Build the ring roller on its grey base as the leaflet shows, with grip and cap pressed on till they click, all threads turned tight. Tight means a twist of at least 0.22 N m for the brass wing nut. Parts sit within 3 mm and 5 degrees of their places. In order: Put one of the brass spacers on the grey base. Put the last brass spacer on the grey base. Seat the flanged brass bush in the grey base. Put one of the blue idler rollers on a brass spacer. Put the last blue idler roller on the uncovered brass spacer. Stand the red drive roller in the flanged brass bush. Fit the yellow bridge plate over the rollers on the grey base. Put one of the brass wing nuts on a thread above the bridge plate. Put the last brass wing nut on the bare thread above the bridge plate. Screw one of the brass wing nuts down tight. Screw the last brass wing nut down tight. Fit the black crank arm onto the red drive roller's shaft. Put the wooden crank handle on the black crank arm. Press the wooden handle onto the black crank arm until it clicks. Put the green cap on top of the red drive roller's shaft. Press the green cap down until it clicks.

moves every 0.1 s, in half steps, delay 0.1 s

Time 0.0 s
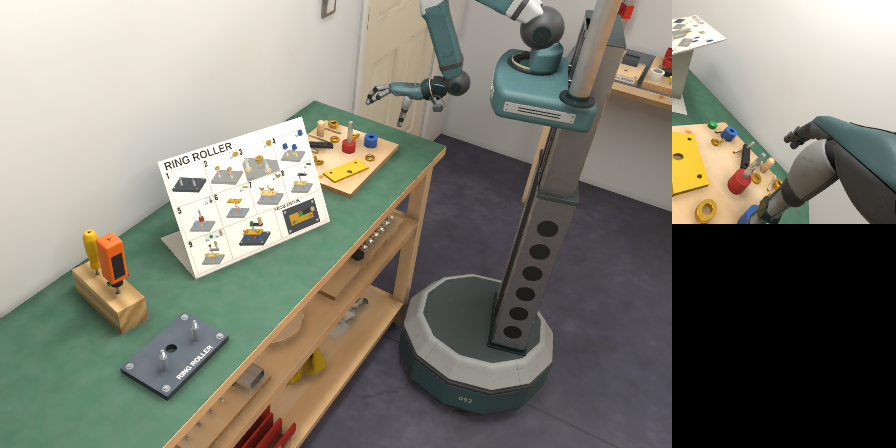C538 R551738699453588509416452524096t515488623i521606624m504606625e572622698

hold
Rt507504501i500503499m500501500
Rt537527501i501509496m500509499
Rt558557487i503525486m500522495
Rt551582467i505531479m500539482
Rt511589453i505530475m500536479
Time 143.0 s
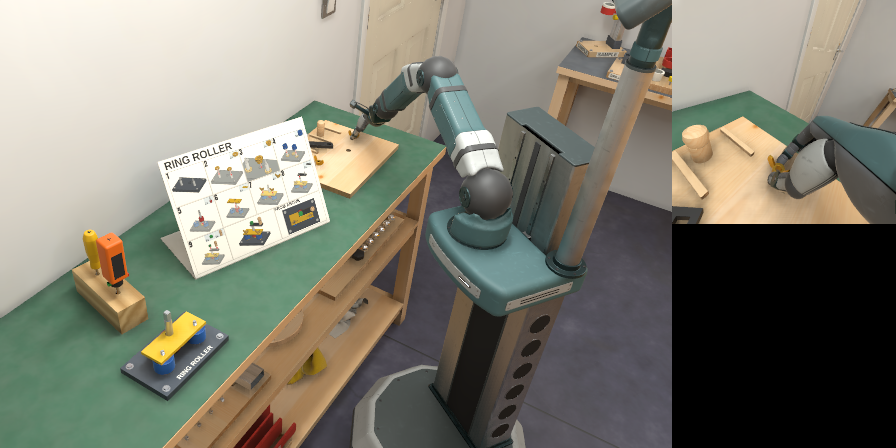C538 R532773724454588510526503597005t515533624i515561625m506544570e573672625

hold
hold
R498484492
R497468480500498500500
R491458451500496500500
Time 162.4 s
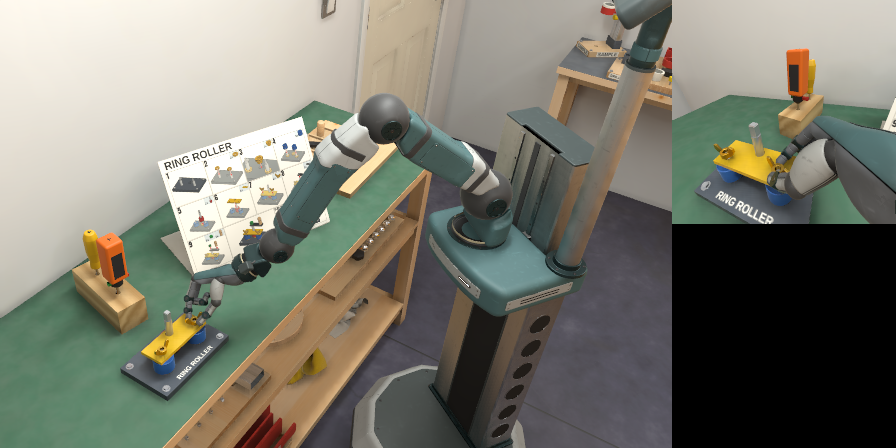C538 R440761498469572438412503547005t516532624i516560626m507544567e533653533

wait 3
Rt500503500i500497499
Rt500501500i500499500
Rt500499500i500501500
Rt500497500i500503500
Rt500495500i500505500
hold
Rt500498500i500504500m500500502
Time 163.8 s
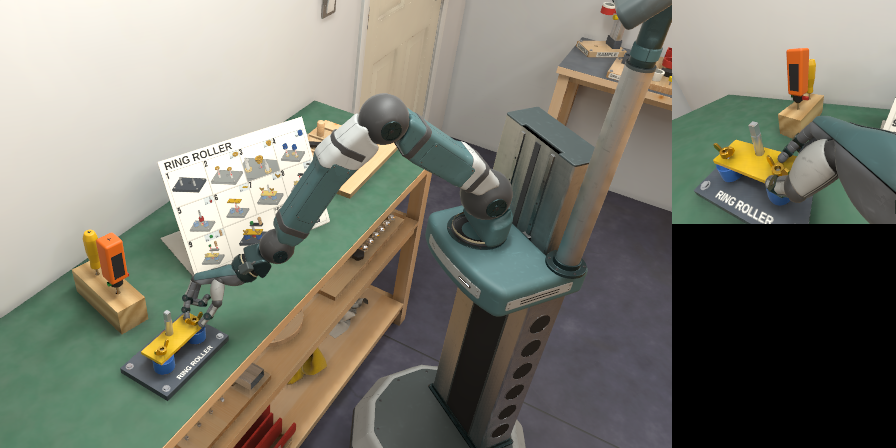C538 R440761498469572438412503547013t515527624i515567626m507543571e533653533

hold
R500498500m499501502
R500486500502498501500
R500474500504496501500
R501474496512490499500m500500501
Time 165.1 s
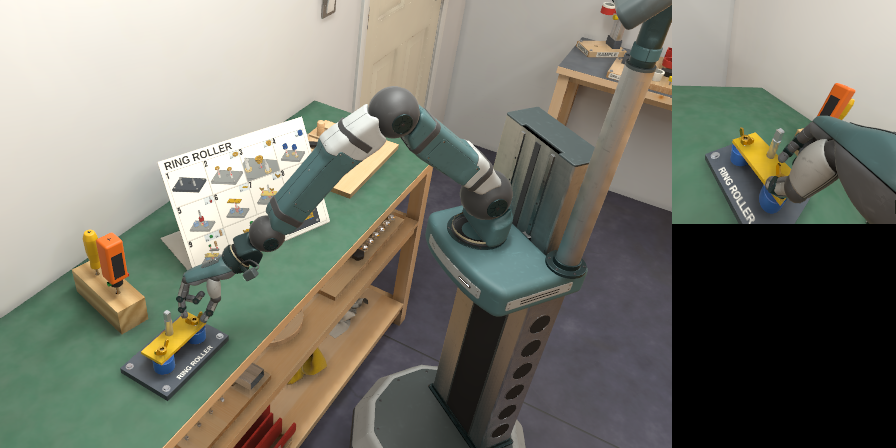C538 R441755494484592465401486509013t515527624i515567626m506543574e537648532

R503498489521478509500
R502498491517484508500
R501498496510490506500
R501500498505494503500
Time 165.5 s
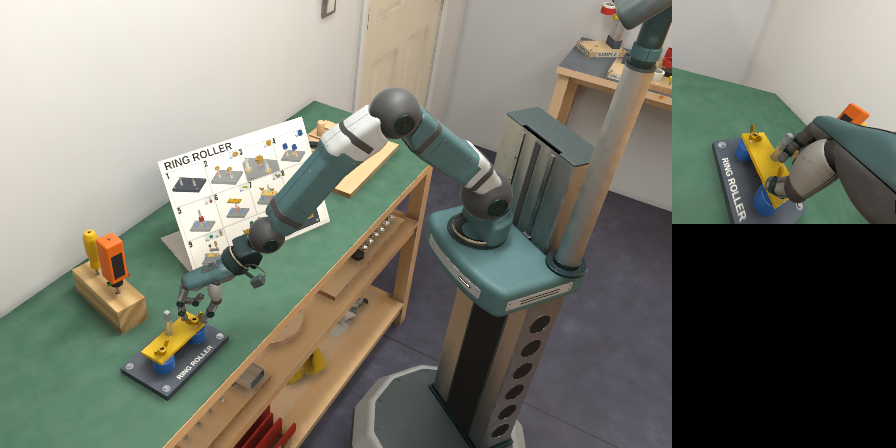C538 R441754493482595476402480491013t515527624i515567626m506543574e537648531

hold
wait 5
R499500502
hold
hold
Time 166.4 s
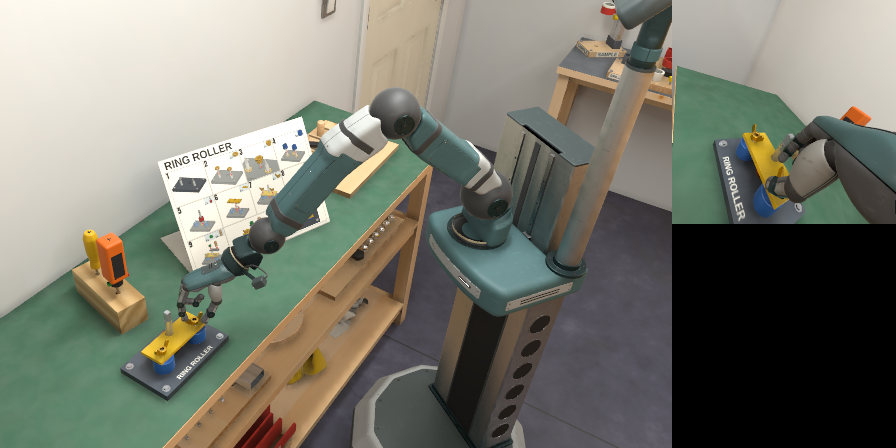C538 R441754493482596477403479489013t515527624i515567626m506543574e537648531

hold
Rt504502500i500502500m500500501
Rt527513498i500518500m499501514
Rt546533486i501550491m498530546
Rt547550469i508563479m497582544
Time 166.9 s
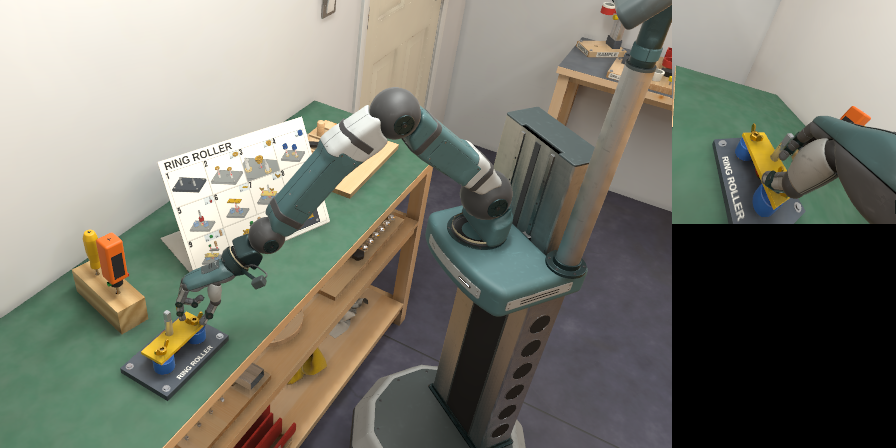C538 R441755493482596477403479490012t531532624i515577626m506543583e537648531

Rt523559457i507553474m499601515
Rt494551460i510542476m500578487
Rt486530477i507538476
Rt491511492i502506495m501508494
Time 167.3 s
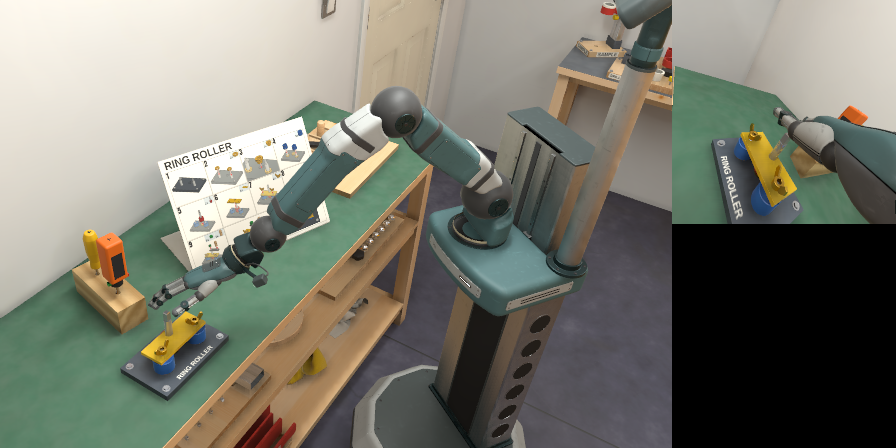C538 R441754493482596477403479490028t564597579i522636604m504644611e537648531

R501498498500500500500t497494505i494478517m500480511
Rt495479512i492444529m500433515
R500500500t485465512i496418521m501404483
Rt473456503i499432508m502422458
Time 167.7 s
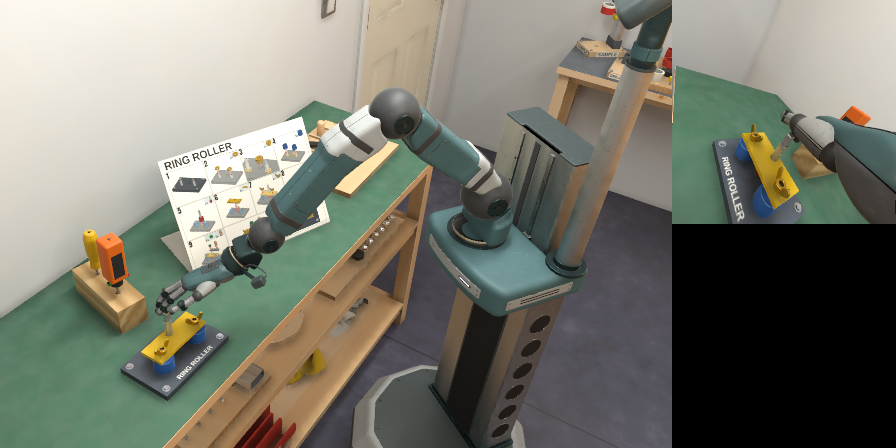C538 R441754493481596477403479490001t554590585i516610622m504603625e537648531

Rt472462495i502449502m502462456
Rt480475494
Rt488486498i500496499m500498493
Rt494495498i500496499m501499495
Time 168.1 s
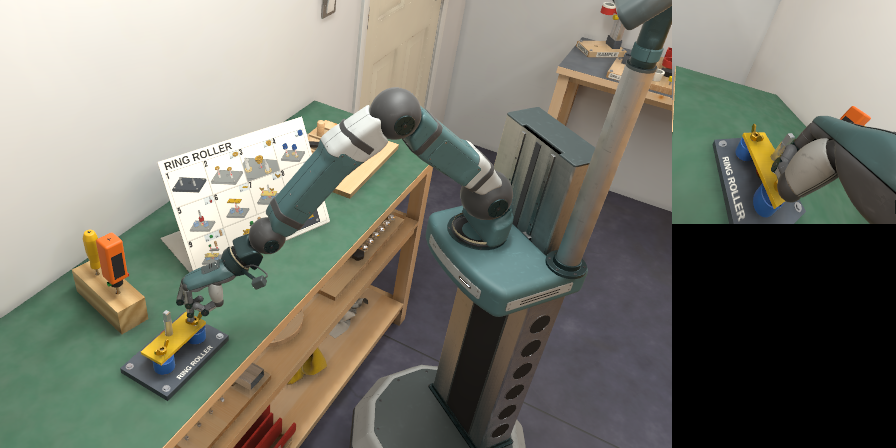C538 R441755493482596477403479490000t526548583i516554626m506544579e537648531

R501502502t497498498i500496499
R500512500i501496499
R500520500m500500499
R500524500
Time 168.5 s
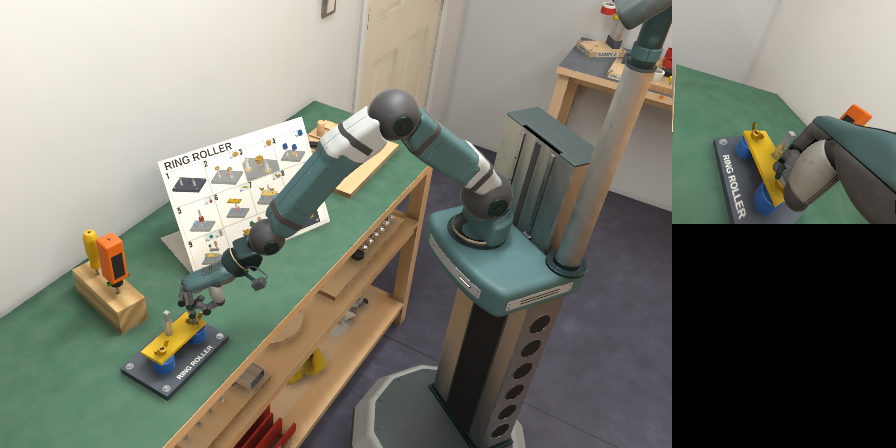C538 R441756493482596477403479490000t522545581i517549625m507543575e537649531

R490520501
R472510503500502500500
R466502513500504500500
R472500526500506500500
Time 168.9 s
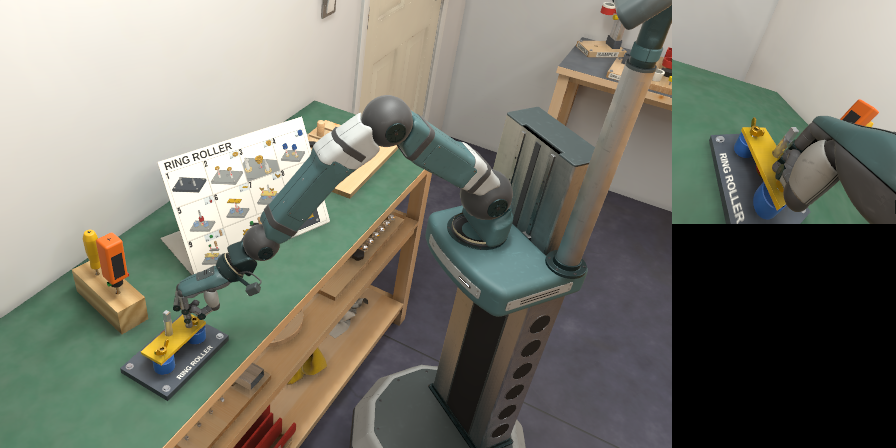C538 R438760493482596478403479491000t521545581i518547624m506543574e534652530

R487500537500506500500
R507502542500506500500
R524500535500504500500i499501500
R536498519
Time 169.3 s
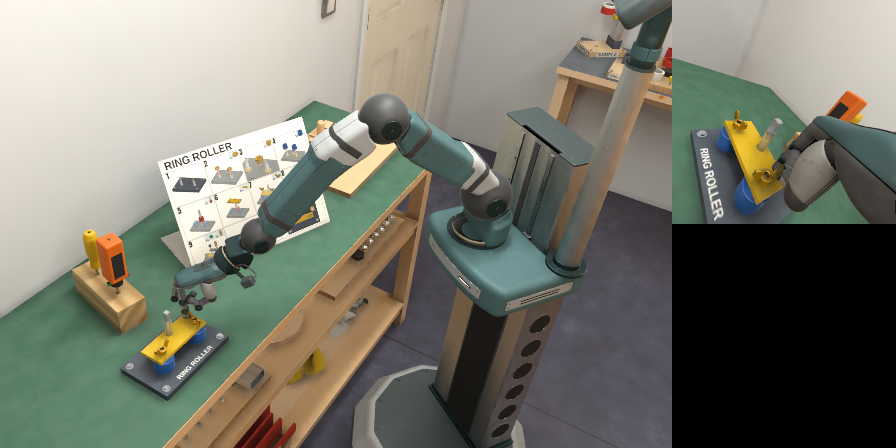C538 R436760501481596478402479495000t521545581i517549625m506543574e533653533

R540500502500498500500
R537500482500496500500
R524500465500494500500
R507500455500492500500
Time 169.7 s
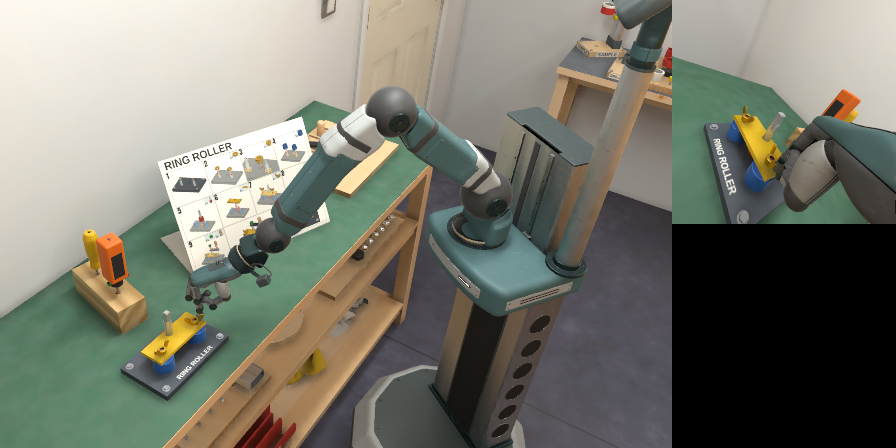C538 R444760500481596478402479493000t521545581i517548625m506543574e536649533

R487500460500494500500
R469500469
R461502486i499502501
R460500506500504500500
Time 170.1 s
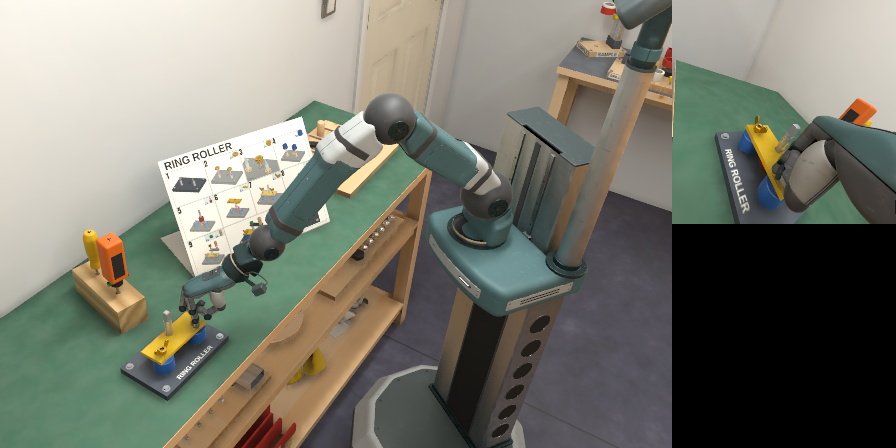C538 R440760493482596477403479490000t521544580i518545623m506543574e535651530

R467500525500506500500
R482500540500508500500i499505502
R503502543500506500500
R522500537500504500500i499504501
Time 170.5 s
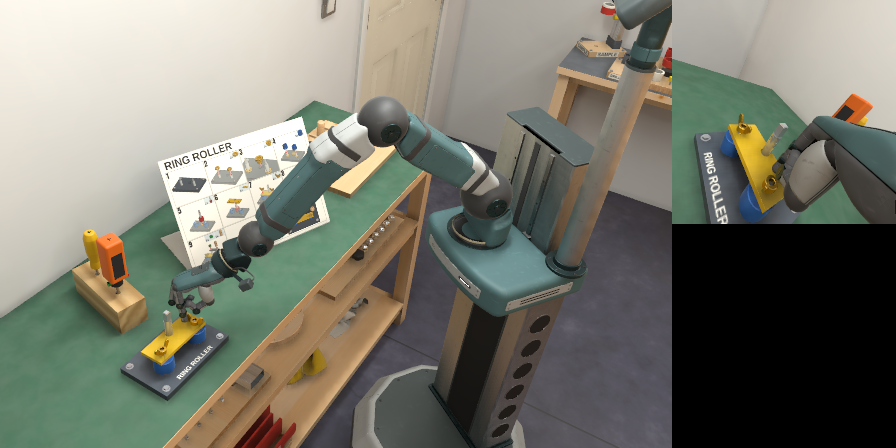C538 R435760499481596478402479494000t521544581i517548625m506543574e532654532

R535500522
R540500504
R537500484500496500500
R527500468500492500500
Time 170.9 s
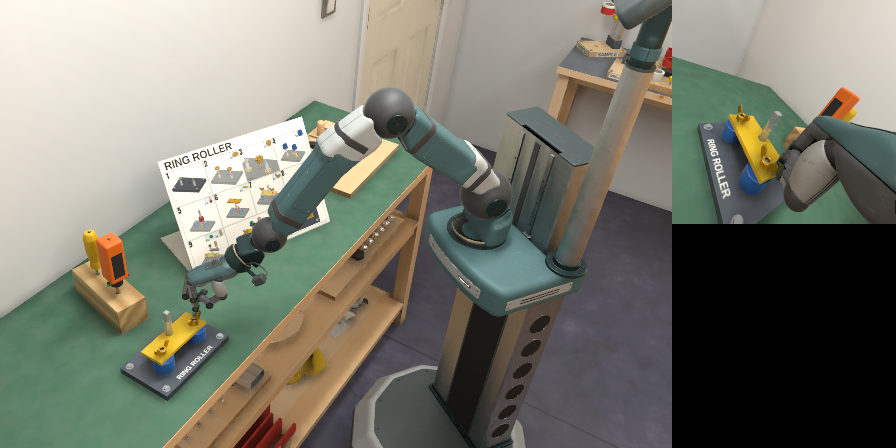C538 R442760502481596478402479495000t521544581i517550625m506543574e535650534

R509500458500492500500
R490500455500494500500i499500500
R472500464500496500500i499502500
R460500482i499502501
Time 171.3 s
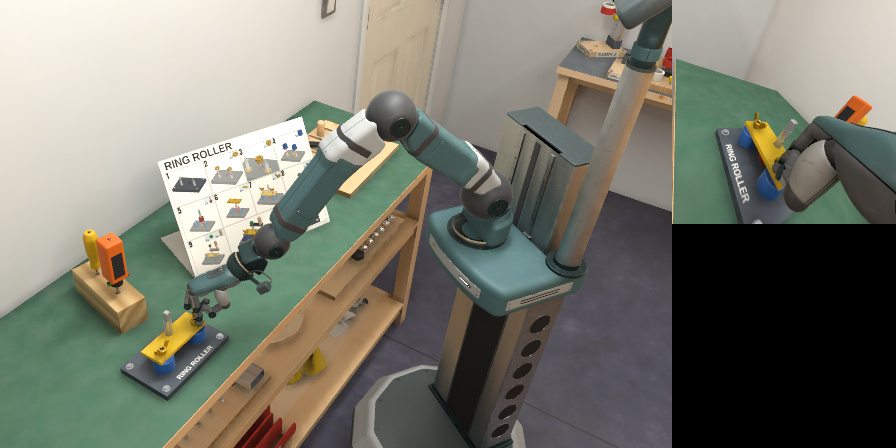C538 R443760494482596477403479490000t521544580i517547624m506543574e536650531

R460500505500502500500i499503501
R465500524500506500500
R481500536500508500500i499504501
R501502543500508500500i499503501
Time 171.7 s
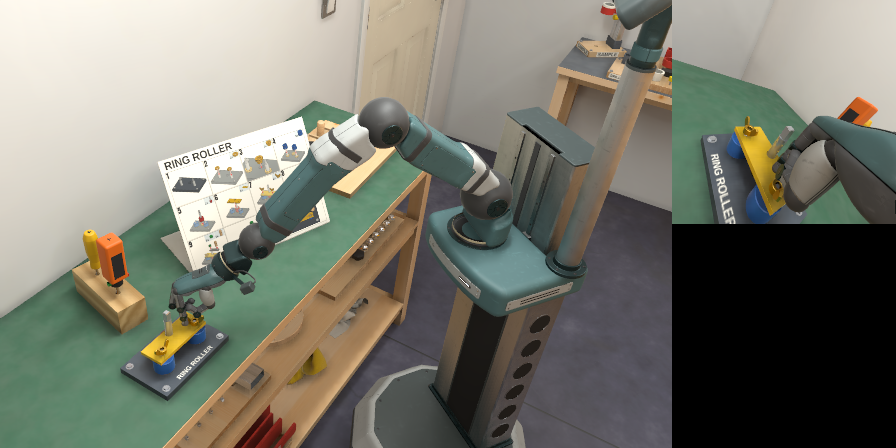C538 R435760496481596478402479492000t521544581i517548625m506543574e532654531

R519500539
R533500524
R539500506
R538502488500496500500i500498499
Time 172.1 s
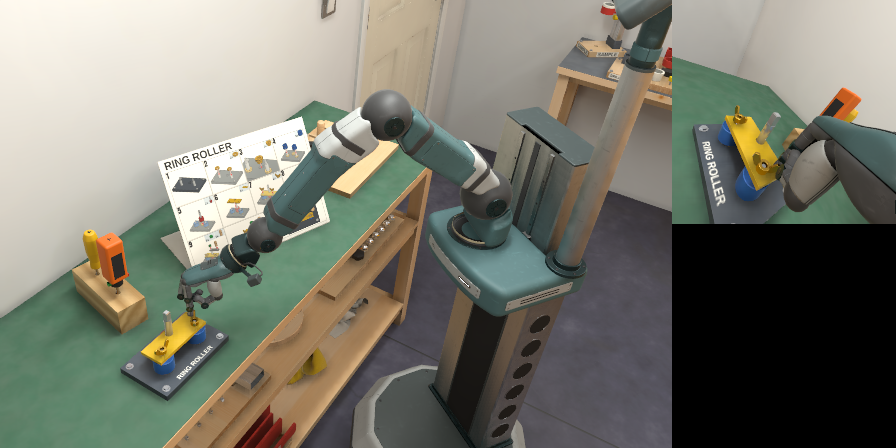C538 R440760502481596478402479495000t521545581i516552626m506543574e534651534

R527500470500494500500
R513500457500492500500i501495498
R493500450500492500500i501492497
R475502459i500498500
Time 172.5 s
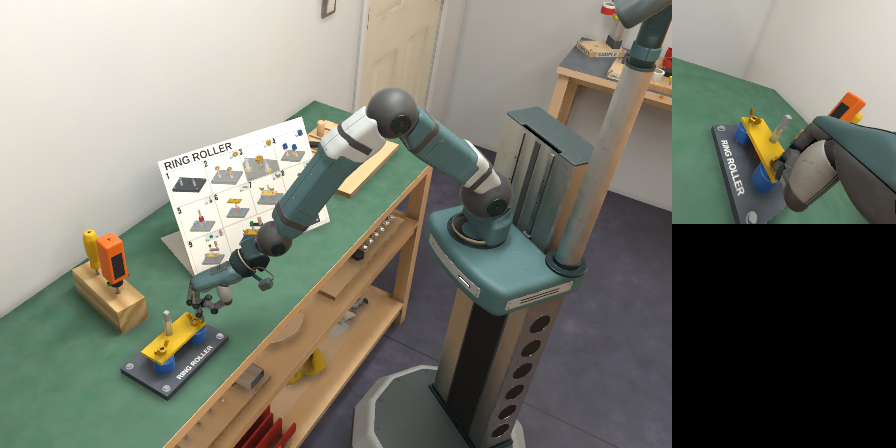C538 R444760497481596478403479491000t521545581i517548624m506543574e536649532

R463502479i499504502
R459500501500502500500i499504502
R464500520500506500500
R477500537500508500500
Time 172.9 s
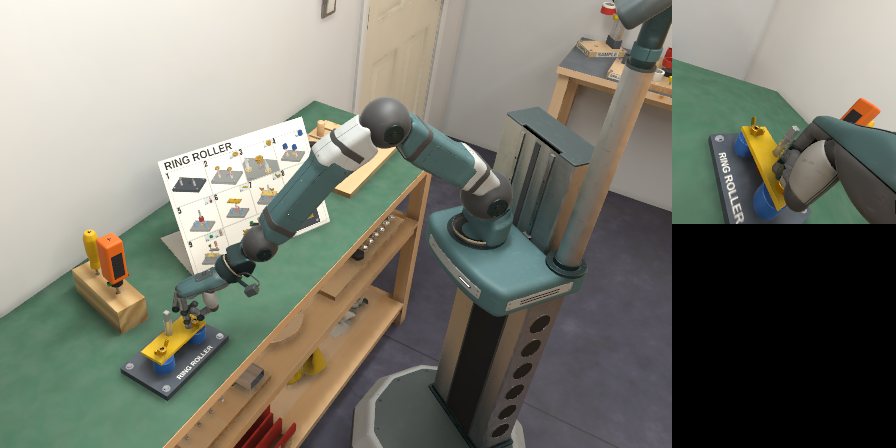C538 R437760494482596478403479491000t521545581i517547624m506543574e533653530

R497502542500506500500
R517500539500506500500i500502501
R532500527i500501500
R542500510500500500500
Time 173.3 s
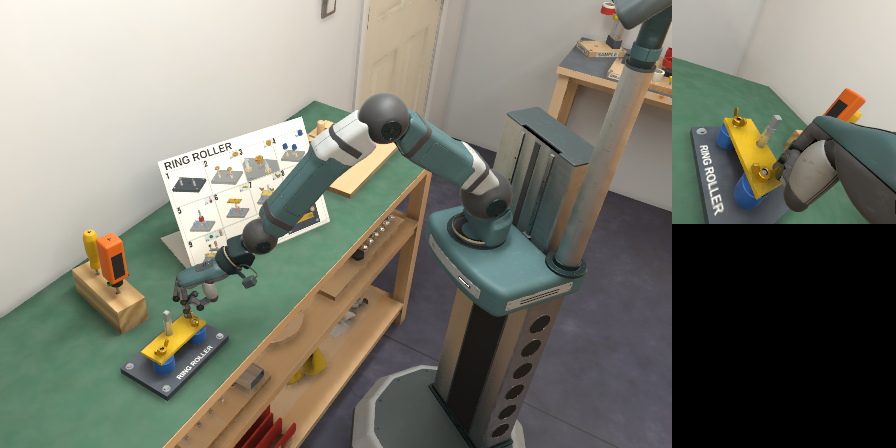C538 R437761502481596478402479496000t521545581i517549625m506543574e533653533

R539502490500496500500
R530500471500494500500i499501500
R514500459500492500500
R496500455500492500500
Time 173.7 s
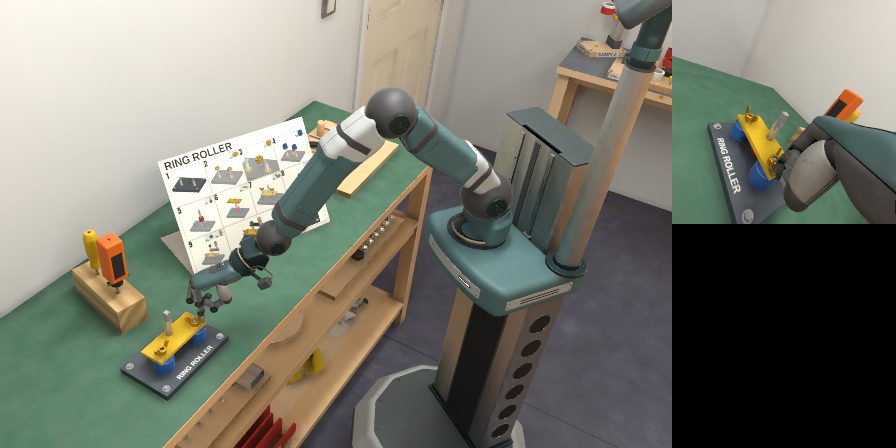C538 R444761499481596478403479493000t521544580i517548625m506543574e536649533

R478500463
R463500479i499502501
R465500493
R481500499i499503501
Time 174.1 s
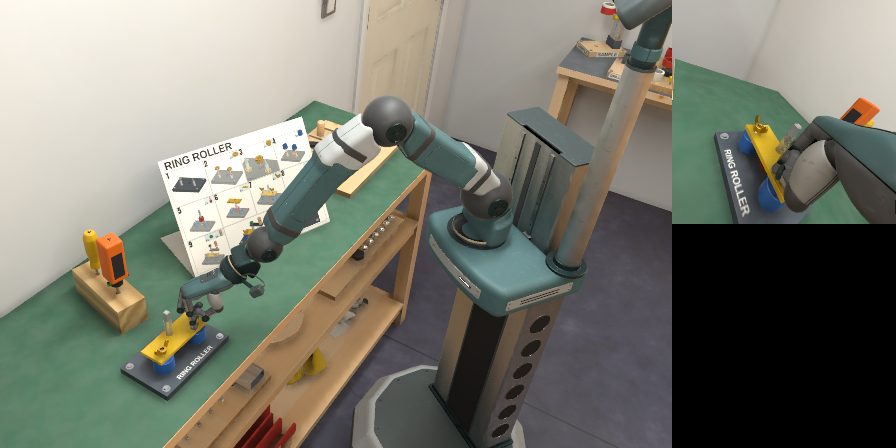C538 R439761493482596477403479490000t521544580i518545624m506543574e534652530

R496500499500500500500i499505501
R499500502
Ri499503501
R497500503i499505502
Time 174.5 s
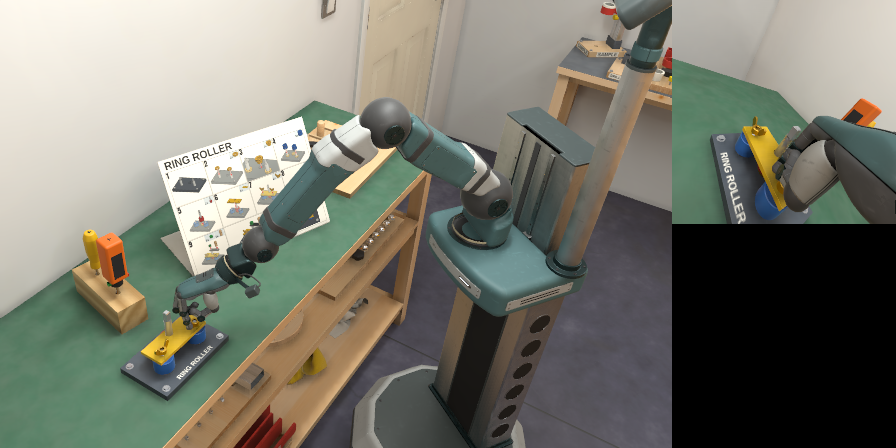C538 R438761493482596478403479490000t521545581i517547624m506543574e533653530

R495498503500502500500i499503501
R491498506i500501501
R492498508i499501501
R494500510500502500500i499503501
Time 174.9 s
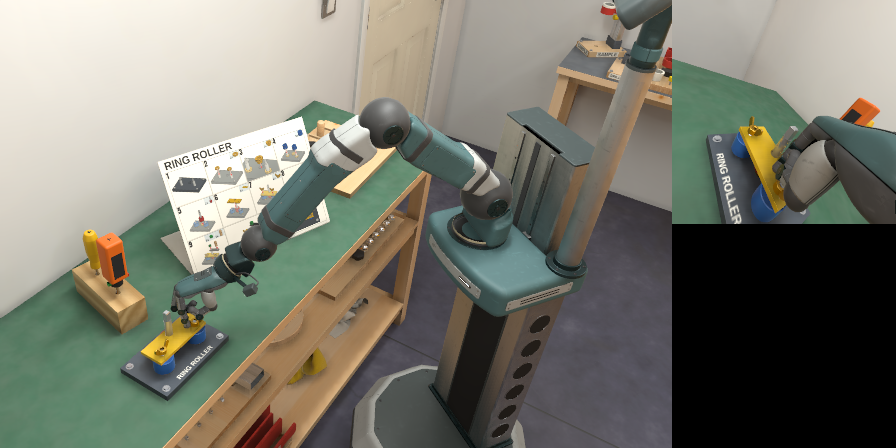C538 R437760494482596478403479491000t521545581i517547624m506543574e533654530

R496500509i499502501
R496500509500502500500i499503501
R499500511
R499500511500502500500
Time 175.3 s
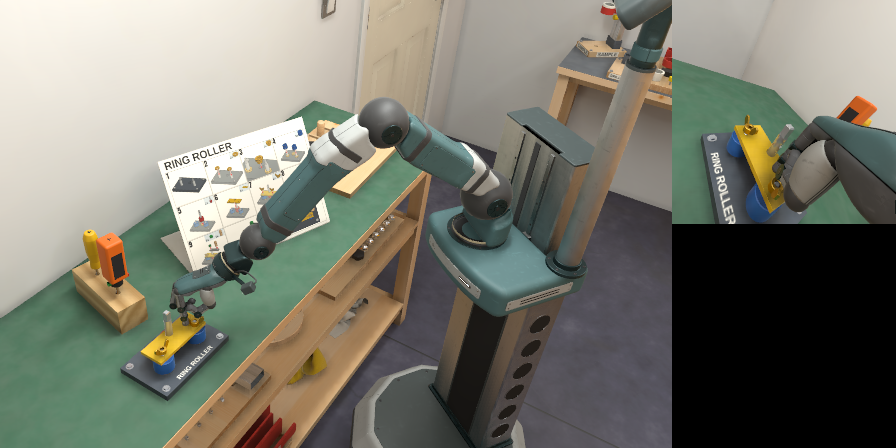C538 R436760495481596478403479492000t521545581i517548624m506543574e532654531

R497500511
R497500513500502500500
R499500513
R501500512500502500500
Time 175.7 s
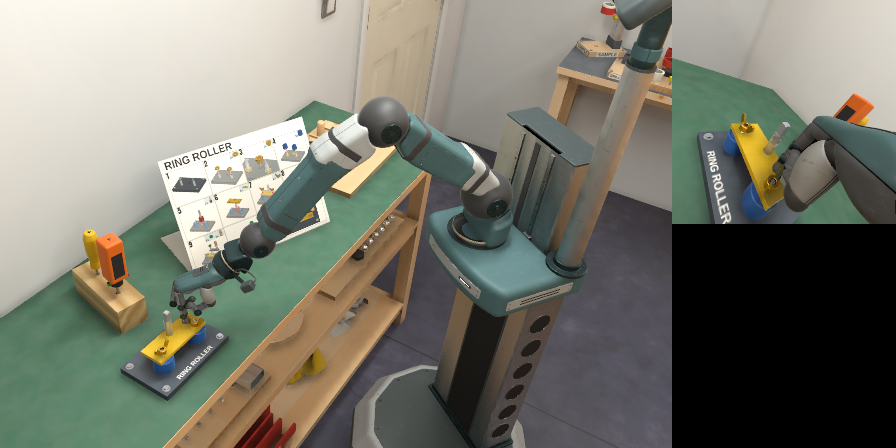C538 R436760497481596478402479493000t521545581i517548625m506543574e532654532

R502500514
R498500501500500500500
R496500499
hold
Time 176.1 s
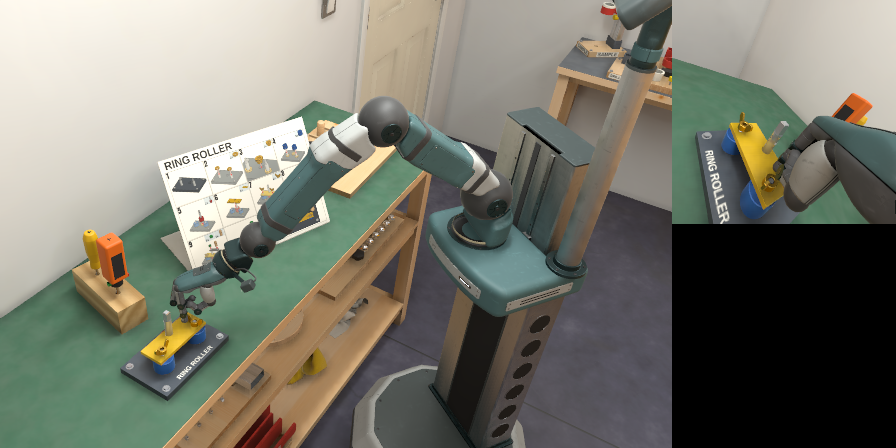C538 R435760498481596478402479493000t521545581i517550625m506543574e532654532

Ri500499500
R504500499
R502500499i500498499
hold
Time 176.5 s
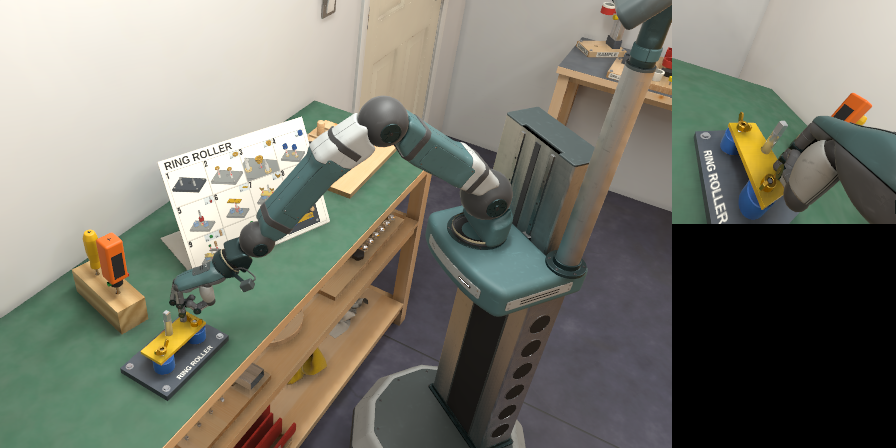C538 R435760498481596478402479493000t521545581i517551626m506543574e532654532

R503500503499502498500
R508500506i500498500
R511500510
R511500510500502500500
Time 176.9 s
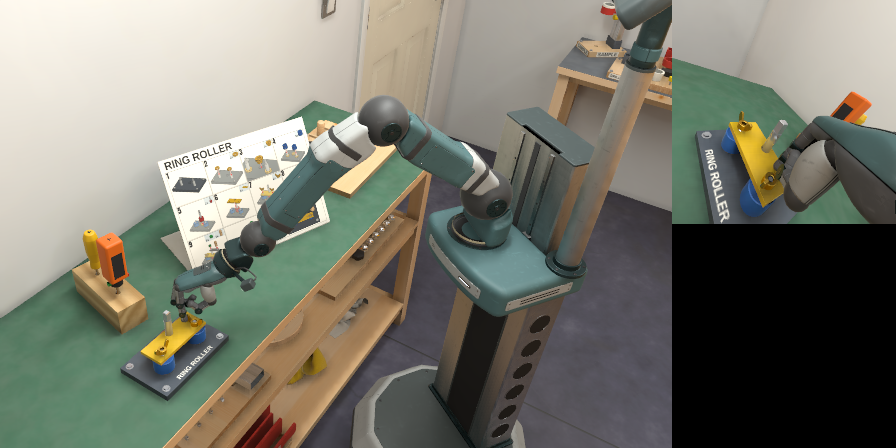C538 R436760498481596478402480494000t521545581i516552626m506543574e532653532

R509500510i501495499
hold
Ri501492498
Ri500491497
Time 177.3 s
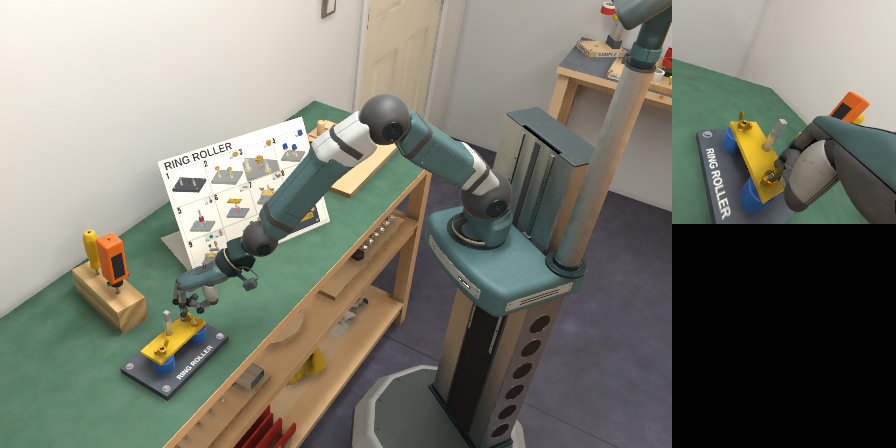C538 R437760498481596478402479494000t521545581i517556627m506543574e533653532

Ri500490497
Ri501489497
Ri502489496
Ri502488496
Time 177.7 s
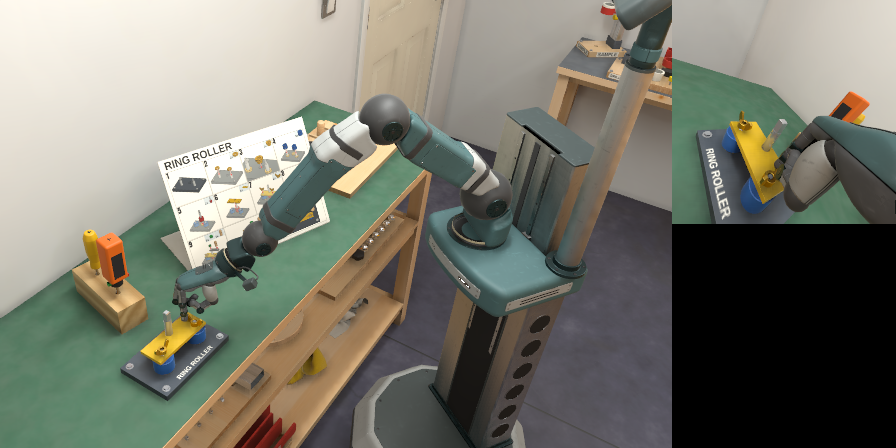C538 R437760498481596478402479494000t521545581i517554626m506543574e533653532

R509500510i502488496
R513500511i502486495
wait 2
Ri502483494
Ri502482493
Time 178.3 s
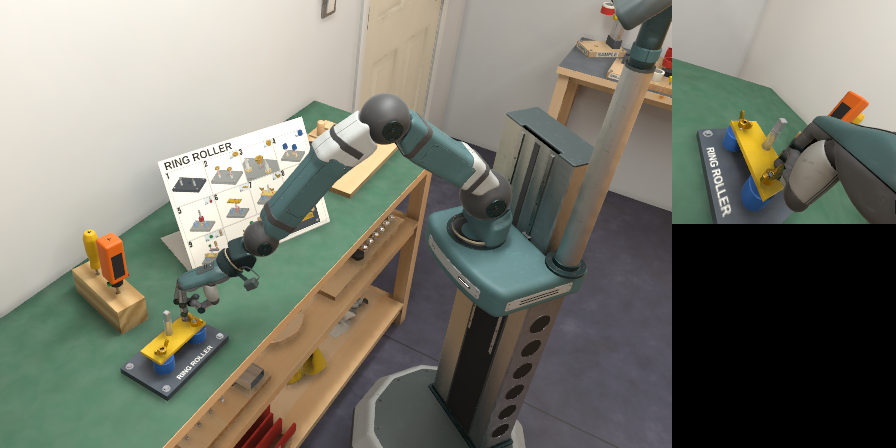C538 R437760499481596478402479494000t521545581i518555627m506543574e533652533

Ri502481493
hold
R506500507i503480492
R493500498499500498500
R484500488i504481493
R488490487500498500500i503486493
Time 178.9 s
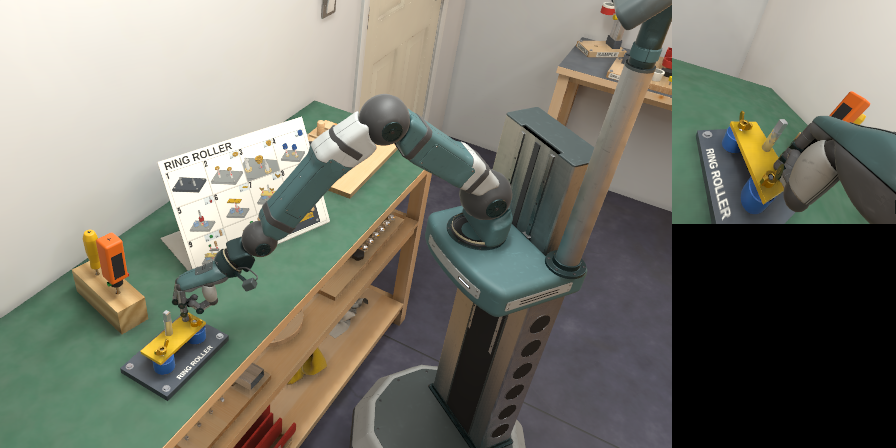C538 R436760498482596478402480494000t521545581i517548624m506543574e533653532

R497480488i502492496
R500468492i499502501
R499458496i498509505
R498434494500498500500
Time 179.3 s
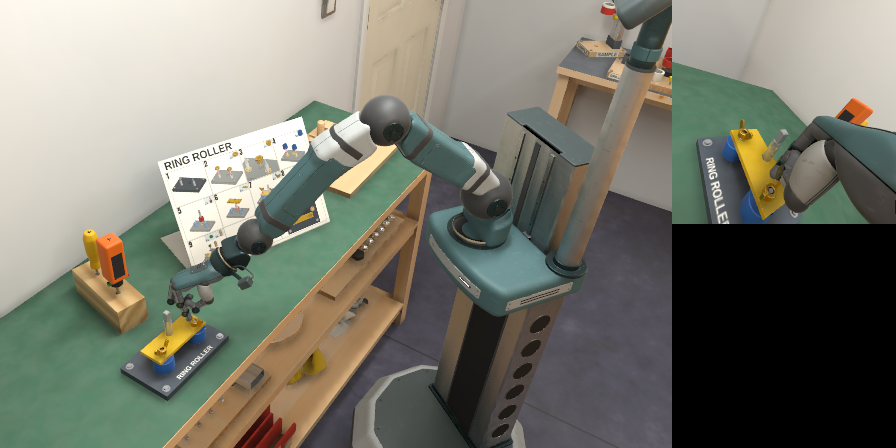C538 R435757496482596478402480493000t521544580i519538620m506543574e534652532

R496422485502496501500i499504502
R488446449507488502500
R482486418511480501500i500502501
R482526410511478501500i500502501
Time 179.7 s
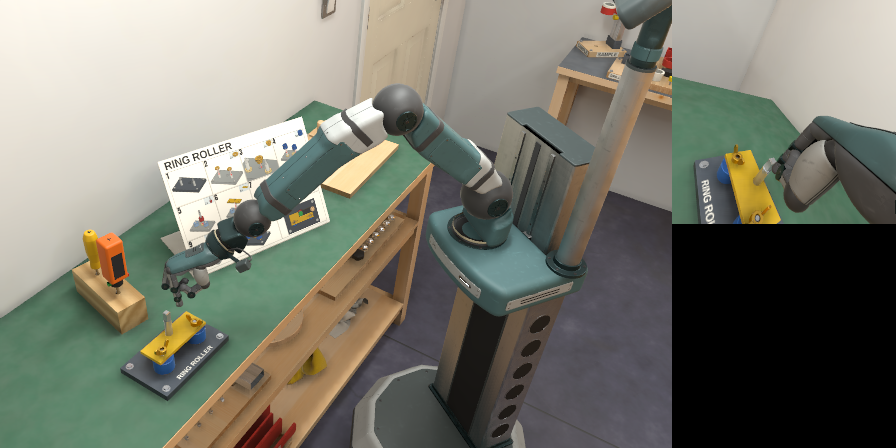C538 R434743491482596479403479488000t521544581i518546624m506543574e538648531

R486546423509482502500
R491542444507486502500
R496528464503492503500
R501514481501496502500
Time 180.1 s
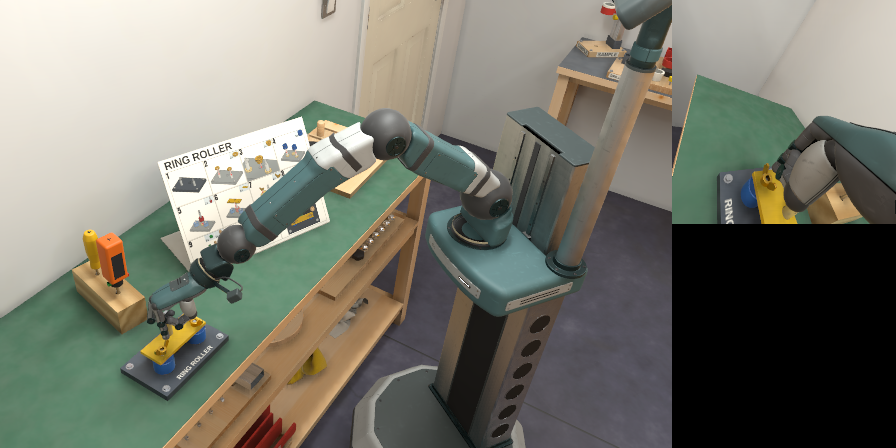C538 R430750475484597483406480473000t521544581i518548624m506543574e533657524

hold
hold
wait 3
R499500498
hold
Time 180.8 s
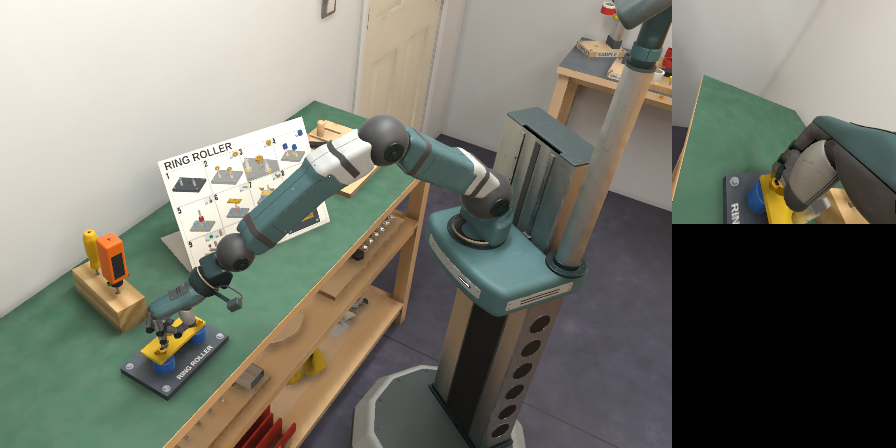C538 R430752472484597483406479471000t521544581i518548625m506543574e532658522

hold
hold
R500510500
R500522500
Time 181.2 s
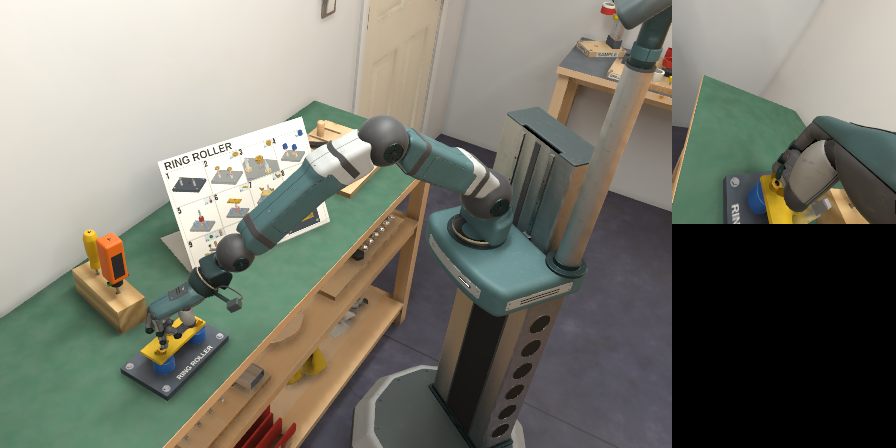C538 R430752472484597483406479471000t521544581i518548625m506543574e532659522

R500532500
R498534501
R484522496
R467508492
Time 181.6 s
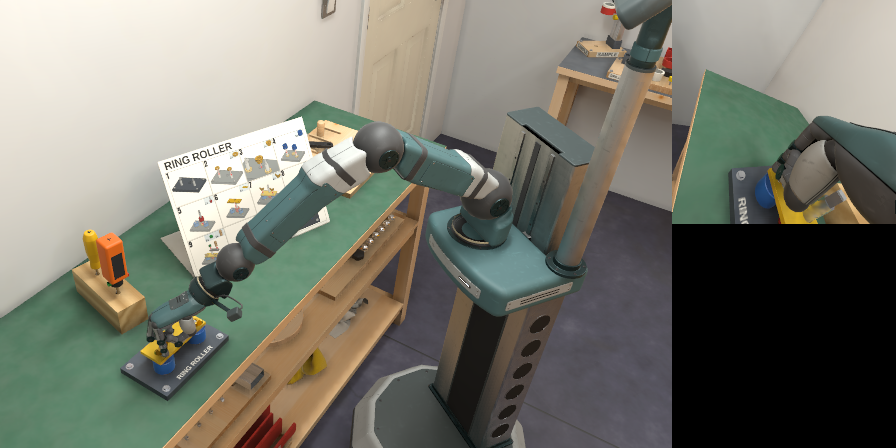C538 R430759472484597483406480471000t521544581i518548625m506543574e530662521

R462502504500502500500
R466500521500504500500
R481498536500506500500i499502501
R499500542500506500500i499503501
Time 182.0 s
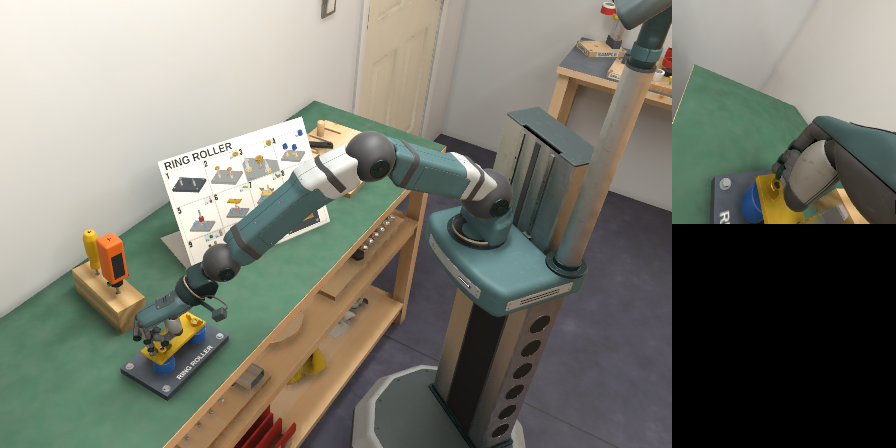C538 R423759474484597484406480473000t521544581i518546624m506543574e527667522

R518500537
R532500527500502500500
R539500508500500500500
R541500489500496500500i500497499
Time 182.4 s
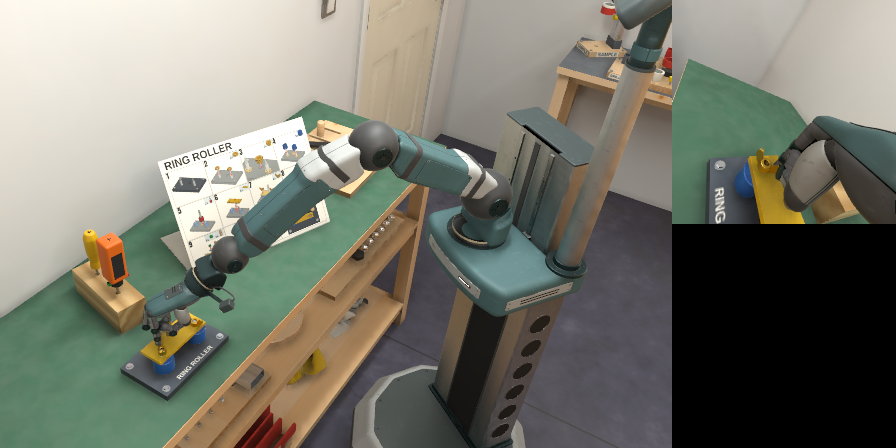C538 R427759481483597484405479476000t521545581i517552626m506543574e528663525

R530500471500494500500
R513500457500494500500
R495502452500494500500i500497499
R478502458i500497499
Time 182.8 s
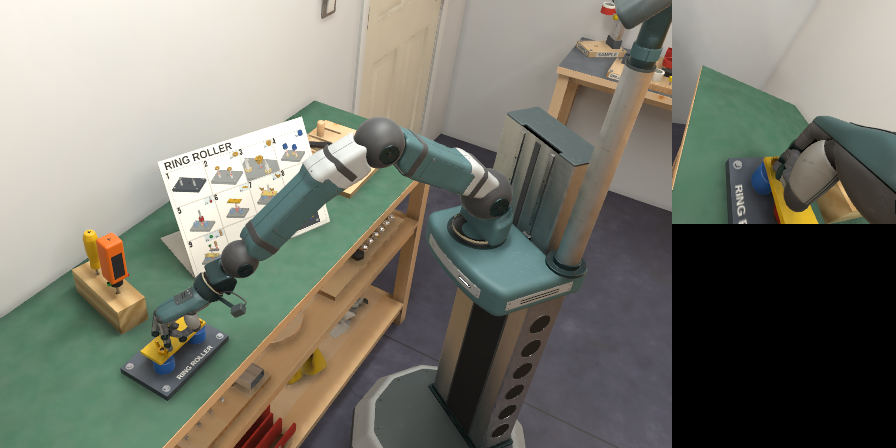C538 R432759475483597484406479472000t521545581i517547624m506543574e530660523

R463500479i500499500
R458500499500502500500i500501500
R464500522500506500500i499503501
R477500537500506500500i500502501
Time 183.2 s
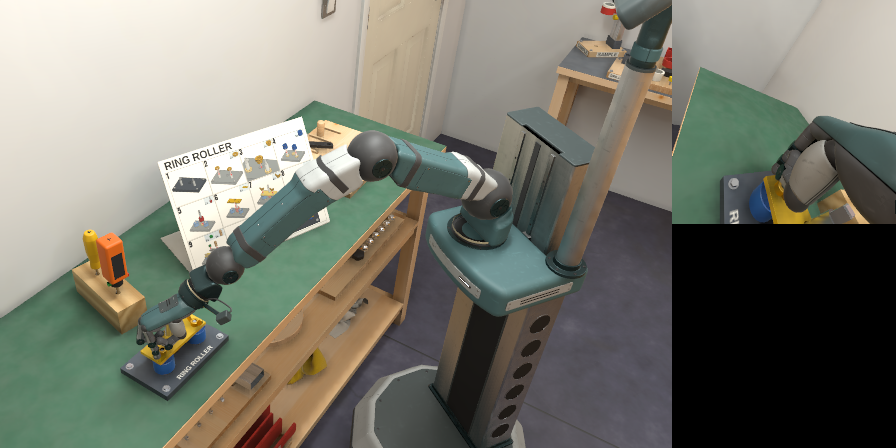C538 R424760471484597484406480472000t521544580i518544623m506543574e528667521

R497500542500506500500
R513500540i499503501
R530500527500502500500i499502501
R540500512
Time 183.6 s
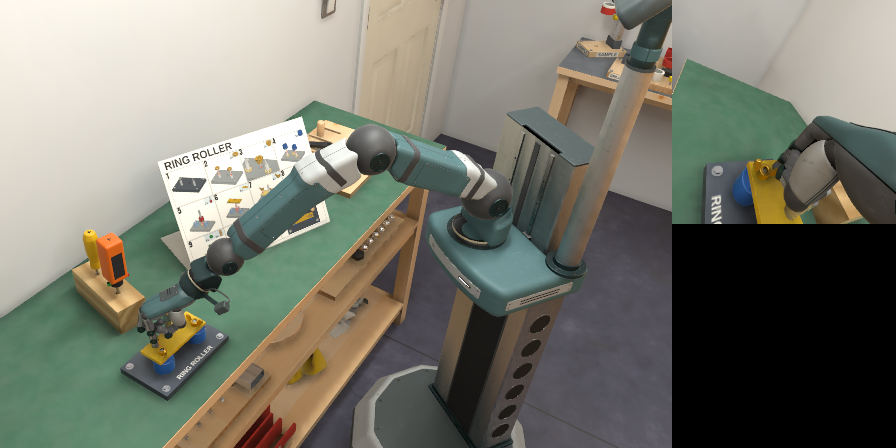C538 R424760480483597484405479476000t521544581i517549625m506543574e527665524

R541500491500496500500
R532502473500494500500i500498499
R514500461500494500500i500497499
R498500455502494499500
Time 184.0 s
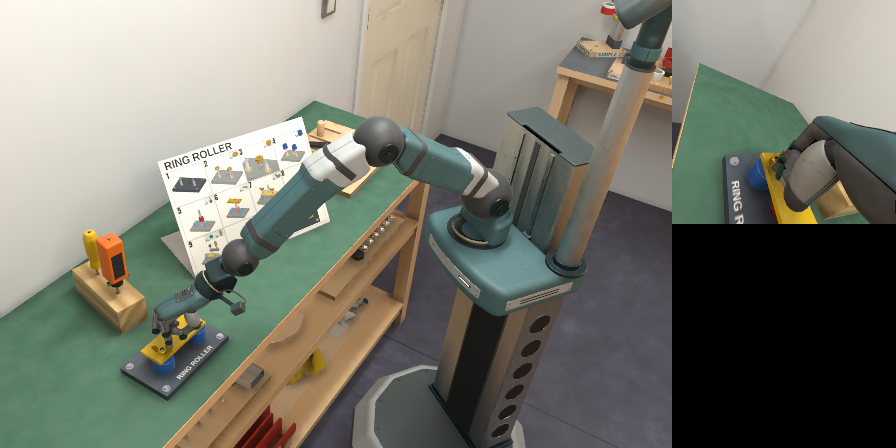C538 R432760477483597484406479474000t521544581i517548624m506543574e530660524

R479500460
R464500474500498500500
R460502496500502500500
R463500516500506500500
